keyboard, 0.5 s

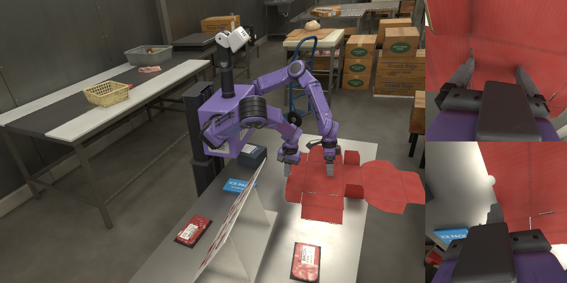R 246 840 1128, -8 100 4, 89 9 -45, 0. L 462 867 1178, 10 99 -4, -34 0 -94, 94. Base. Camera 883, -6 49 87, 99 12 0

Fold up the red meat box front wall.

R> d7 f23 q2
